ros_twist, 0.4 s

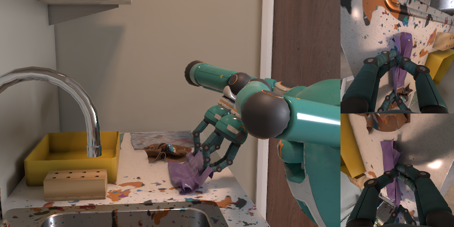R 414 -65 65, 53 0 -85, -85 -1 -53, 0, tips 0 -6 146, 12 6 148, -12 5 147. L 416 86 65, 54 -1 -84, 84 0 54, 0, tips 0 5 147, 12 -7 148, -12 -6 147. Base. Camera 637 1159 412, -11 -98 -18, -99 11 -1

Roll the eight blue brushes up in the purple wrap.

right_twist: {linear: {x: -0.027, y: -0.001, z: -0.026}, angular: {x: 0.00, y: 0.49, z: 0.00}}
right_gripper: {position: 0.000}
right_thumb: {thumb_x: 0.000, thumb_y: 0.000, thumb_z: 0.000}
right_index: {index_x: 0.000, index_y: 0.000, index_z: 0.000}
right_middle: {middle_x: 0.000, middle_y: 0.000, middle_z: 0.000}
left_twist: {linear: {x: -0.025, y: 0.000, z: -0.027}, angular: {x: 0.00, y: 0.51, z: 0.00}}
left_gripper: {position: 0.000}
left_thumb: {thumb_x: 0.000, thumb_y: 0.000, thumb_z: 0.000}
left_index: {index_x: 0.000, index_y: 0.000, index_z: 0.000}
left_middle: {middle_x: 0.000, middle_y: 0.000, middle_z: 0.000}
cmd_vel: {linear: {x: 0.000, y: 0.000}, angular: {z: 0.000}}
